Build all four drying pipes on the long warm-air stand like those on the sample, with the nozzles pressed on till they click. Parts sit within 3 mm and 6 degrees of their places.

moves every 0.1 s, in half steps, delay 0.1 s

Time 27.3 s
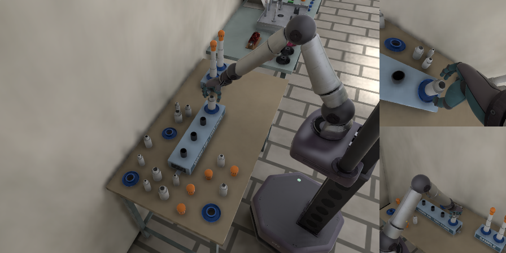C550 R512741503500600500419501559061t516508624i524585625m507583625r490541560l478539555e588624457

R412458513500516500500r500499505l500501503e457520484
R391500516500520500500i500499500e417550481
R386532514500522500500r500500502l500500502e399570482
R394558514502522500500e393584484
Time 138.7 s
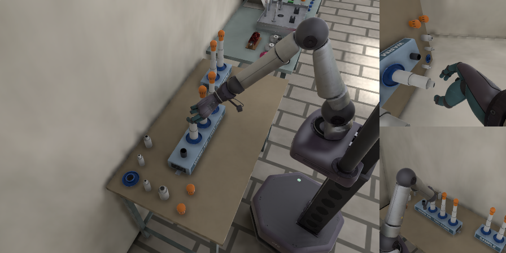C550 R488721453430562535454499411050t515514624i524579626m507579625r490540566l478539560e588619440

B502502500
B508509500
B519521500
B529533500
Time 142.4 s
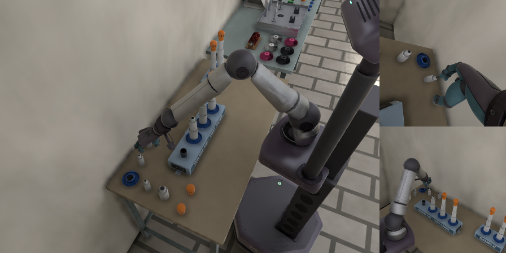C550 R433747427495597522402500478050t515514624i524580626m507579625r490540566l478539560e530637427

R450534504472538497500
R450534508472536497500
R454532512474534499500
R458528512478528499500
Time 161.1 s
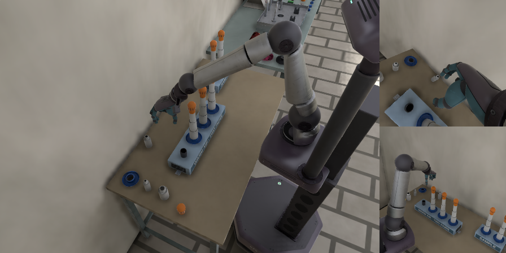C550 R454716433501600499402501518064t515507624i524587626m506586625r490540566l479539559e558616428

R418586449500488502500
R420588451500488502500
R422588451500488502500
R422590451500488502500
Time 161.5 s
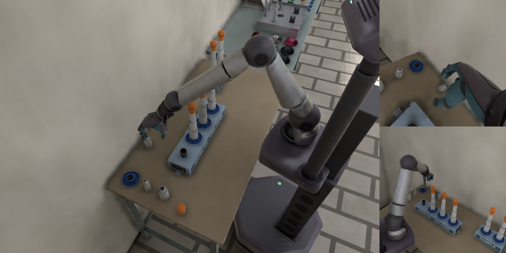C550 R439732424501600500401501511064t515507624i524587626m506586625r490540566l479539559e541626427

R422590451500490502500
R422592451500490502500
R422592453500490502500
R424594453500488502500
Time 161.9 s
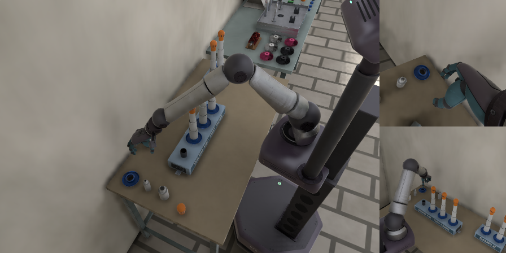C550 R425748416501600500400501505064t515507624i524587626m506586625r490540566l479539559e526641424

R424594453500488502500
R430588457500490502500
R438576462500492502500
R453560472500494502500
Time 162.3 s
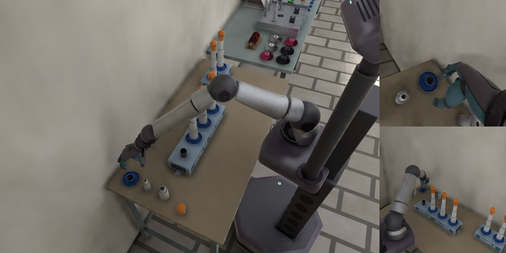C550 R413763409501600500400501499064t515507624i524587626m506586625r490540566l479539559e515660422

R465542479
R479526487500496502500
hold
hold
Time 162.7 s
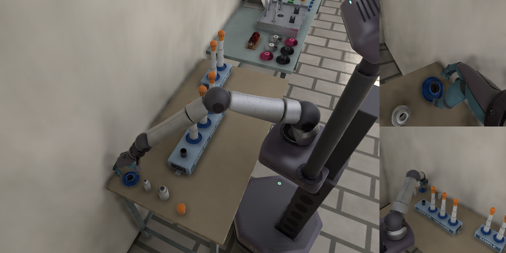C550 R410768406501600500400501497064t515507624i524587626m506586625r490540566l479539559e512669421

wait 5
R504496500
hold
hold
hold
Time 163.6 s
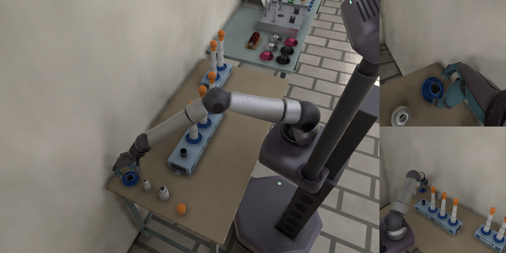C550 R410767406500600500400500496064t515507624i524587626m506586625r490540566l479539559e512669421

R502518500t500502500i500498500m501498500
R502536500t500505500i500496500m501495500
R502548500i500496500m500495500
R502542500t500505500i500496500m500495500
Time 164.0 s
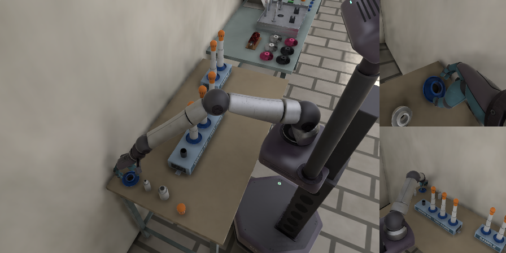C550 R410773406500600500400500496056t515511624i524583626m506582625r490540566l479539559e511673421

R502528500t500504500i500495500m500495500
R504518500t500504500i500495500m500495500
Rt500504500i500495500m500495500
Rt500504500i500495500m500495500
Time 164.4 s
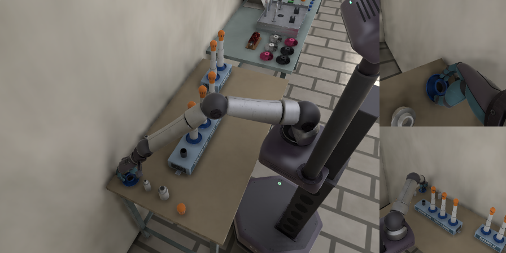C550 R410776406500600500400500496045t515516624i524577626m506576625r490540566l479539559e511675421

Rt500504500i500494500m500495500
Rt500504500i500494500m500495500
Rt500504500i500494500m500498500
Rt500499500i500494500m500501500
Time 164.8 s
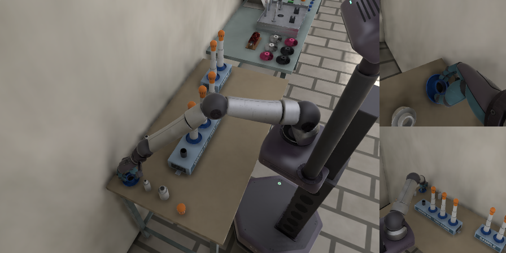C550 R410776406500600500400500496039t515518625i524571626m506572625r490540566l479539559e511676421

Rt500506499i500497499m500497499
Rt501519496i499492497m500491497r500500497l500501498
R502492500t502525494i498490497m499489497l501500497
R504482502t502520496i499491498m499491498r500500497l501501497
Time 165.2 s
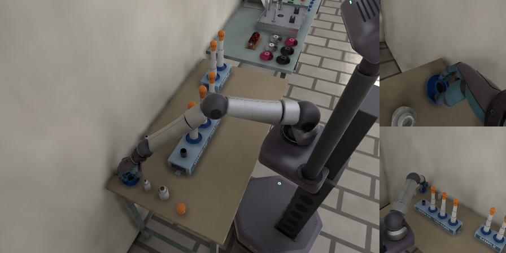C550 R410776406500600500400500496036t515519624i524570625m506571625r490540564l479539557e511675420

R506466502t502522495i499490498m499490497r500500497l501501498
R514450505500502500500t502522495i499489498m500489497r500500497l501501498
R532434511t502523494i498489497m500489496r500500497l500500498
R555426518500504500500i498488497r500500497l500500498
